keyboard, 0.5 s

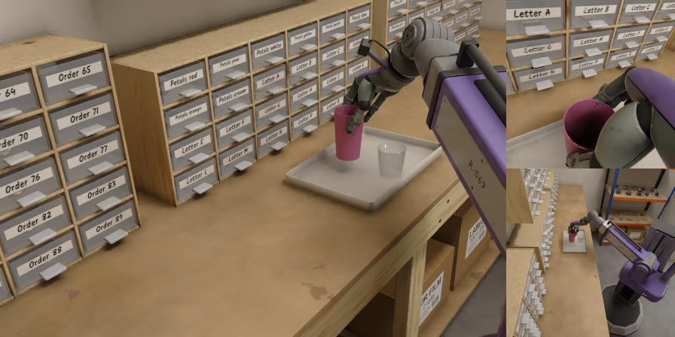R 161 394 967, -48 88 -4, -3 3 100, 50, tips 15 13 123, 21 77 123, 4 79 123, -12 72 120, -27 74 108. Camera 510, -3 45 89, 100 7 0

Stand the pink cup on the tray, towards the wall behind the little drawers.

> a1 f14 w37 k1 e19 x15 thumb 1 -2 0 index 0 1 0
